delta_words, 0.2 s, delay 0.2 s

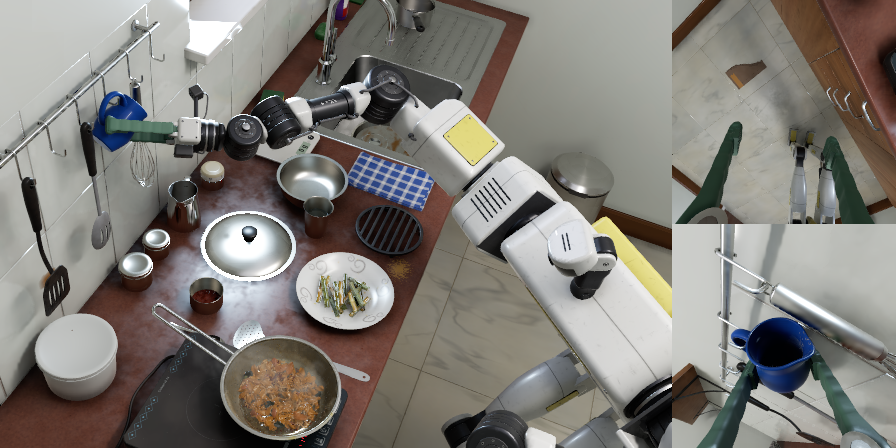R -314 994 1179, -98 -9 -16, -17 78 61, 71. L 327 1266 499, 5 100 2, -40 0 91, 124. Camera 2298, 8 71 70, 99 -12 0

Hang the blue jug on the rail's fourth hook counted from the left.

R right 1 down 14 away 1 tipaway 0 close 10 L right 0
